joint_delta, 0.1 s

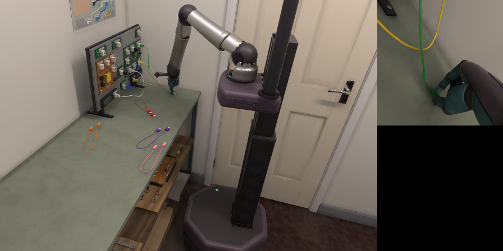R joints 28 71 -9 88 -104 22 140, 467 -381 871, -10 -8 -99, 33 -94 4, 0, tips 15 38 124, 16 56 125, 7 44 68, -10 42 61, -21 40 55. Torso joints 865. Base. Camera 120 1258 1667, 11 -84 -53, -98 -17 7

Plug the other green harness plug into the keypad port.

R518497512517329490545500t500502499i500499499m500500501r500500500l500500499 B500500500
